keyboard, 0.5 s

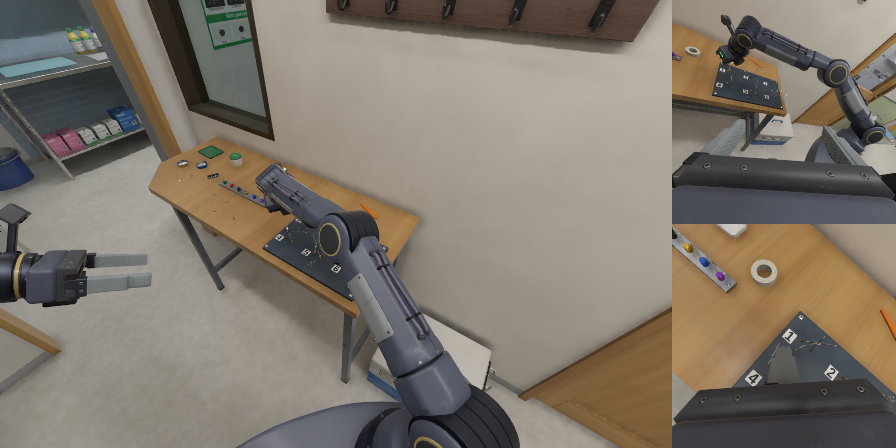R -154 612 693, 6 88 47, 97 -17 19, 0. L -333 377 275, 79 45 42, 60 -44 -67, 110. Camera 1558, 0 70 71, 100 0 0

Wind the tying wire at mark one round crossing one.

R> d64 f1 s20 k3 e16 j5
